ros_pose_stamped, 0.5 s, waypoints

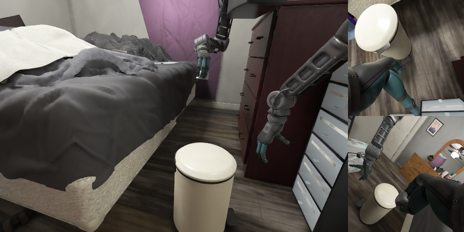R 183 24 660, 8 27 -96, -3 96 27, 19, tips 15 27 125, 21 60 126, 4 63 126, -12 54 122. L -115 254 388, -59 -5 -81, -80 -13 59, 96, tips 15 12 123, 21 -106 124, 4 -106 125, -13 -107 122. Base. Camera 284 901 763, 5 -94 -35, -100 -6 2
right_pose: {position: {x: 0.1833, y: 0.0236, z: 0.6600}, orientation: {x: -0.007, y: 0.990, z: 0.136, w: 0.041}}
right_gripper: {position: 0.0191}
right_thumb: {thumb_x: 0.0147, thumb_y: 0.0273, thumb_z: 0.1251}
right_index: {index_x: 0.0206, index_y: 0.0603, index_z: 0.1262}
right_middle: {middle_x: 0.0043, middle_y: 0.0627, middle_z: 0.1258}
right_ring: {ring_x: -0.0125, ring_y: 0.0537, ring_z: 0.1219}
left_pose: {position: {x: -0.1153, y: 0.2540, z: 0.3877}, orientation: {x: 0.719, y: -0.622, z: -0.217, w: 0.222}}
left_gripper: {position: 0.0960}
left_thumb: {thumb_x: 0.0150, thumb_y: 0.0121, thumb_z: 0.1231}
left_index: {index_x: 0.0211, index_y: -0.1057, index_z: 0.1242}
left_middle: {middle_x: 0.0040, middle_y: -0.1062, middle_z: 0.1253}
left_ring: {ring_x: -0.0125, ring_y: -0.1069, ring_z: 0.1216}
base: {forward: 0.0000, left: 0.0000, turn_left: 0.000}

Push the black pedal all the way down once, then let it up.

right_pose: {position: {x: 0.1806, y: 0.0192, z: 0.6596}, orientation: {x: -0.007, y: 0.990, z: 0.135, w: 0.040}}
right_gripper: {position: 0.0036}
right_thumb: {thumb_x: 0.0148, thumb_y: 0.0330, thumb_z: 0.1239}
right_index: {index_x: 0.0205, index_y: 0.0577, index_z: 0.1255}
right_middle: {middle_x: 0.0044, middle_y: 0.0597, middle_z: 0.1246}
right_ring: {ring_x: -0.0125, ring_y: 0.0535, ring_z: 0.1218}
left_pose: {position: {x: -0.1187, y: 0.2485, z: 0.3872}, orientation: {x: 0.718, y: -0.622, z: -0.217, w: 0.223}}
left_thumb: {thumb_x: 0.0150, thumb_y: 0.0120, thumb_z: 0.1231}
base: {forward: 0.0013, left: 0.0033, turn_left: 0.010}
